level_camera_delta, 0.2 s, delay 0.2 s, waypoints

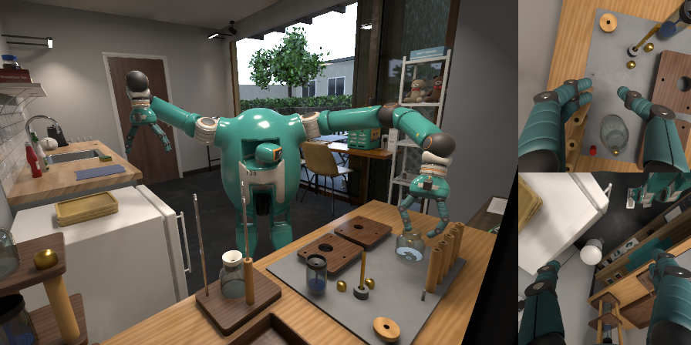R -419 158 916, -1 100 0, 100 1 3, 126, tips 0 -75 146, 12 74 147, -12 74 147. L 421 359 610, -27 92 -28, -74 -1 67, 36, tips 0 27 146, 12 -26 147, -12 -26 147. Base. Camera 1315, -1 28 96, 100 5 0

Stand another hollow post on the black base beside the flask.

R500499500 L540501482509492490501t500500500i500500500m500500500 B500500500
